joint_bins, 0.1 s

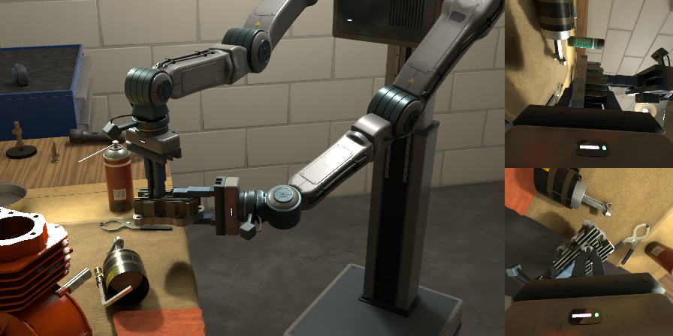R joints 65 -5 30 -2 -95 -168, 813 -183 163, -1 0 -100, -14 -99 0, 11. L joints 43 -16 29 93 -48 -22, 790 -143 124, 49 -87 -1, 0 -1 100, 46. Torso joints 888. Camera 1632 598 709, -76 -51 -41, -56 83 -1

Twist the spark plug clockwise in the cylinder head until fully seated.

128 128 128 128 128 128 0 128 128 128 128 128 128 83 128
